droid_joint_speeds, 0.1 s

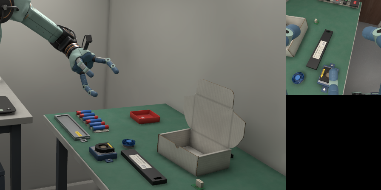R joints -11 -1 109 -65 92 -119, 364 -159 269, -7 -92 -39, -87 24 -43, 102, tips 0 -63 147, 49 29 147, -49 28 147. Torso joints 152. Base. Camera -679 -1294 683, 71 64 -29, 68 -73 7

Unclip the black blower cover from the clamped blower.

[0.24, 0.25, -0.38, 0.47, 0.04, 1.07, 0.41, 0.000, 0.023, 0.000, -0.030, -0.017, 0.000, 0.030, -0.017, 0.000, 0.000, 0.000, 0.000, 0.00]
